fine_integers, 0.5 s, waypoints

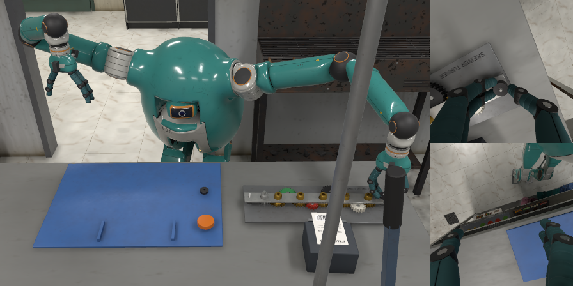R 301 -319 211, 0 0 -100, 0 100 0, 126, tips 0 -75 146, 12 74 147, -12 74 147. L 363 704 53, 0 0 -100, 28 96 0, 17, tips 0 18 146, 12 -15 146, -12 -17 147. Base. Camera 1438 471 902, -80 -21 -56, -25 97 0
30088,-31889,21088,-1,31380,-21,12610,0,-7490,14558,1152,7368,14672,-1151,7367,14672,36251,70427,5274,4419,31066,16,1719,0,1829,14553,1151,-1537,14588,-1151,-1662,14667,0,0,0

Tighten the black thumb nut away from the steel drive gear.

30083,-31918,21076,-1,31380,-17,12610,0,-7487,14560,1152,7361,14675,-1152,7360,14675,36355,70237,5268,20943,23396,80,241,0,809,14170,1151,-1090,14416,-1151,-923,14391,-4,1,1
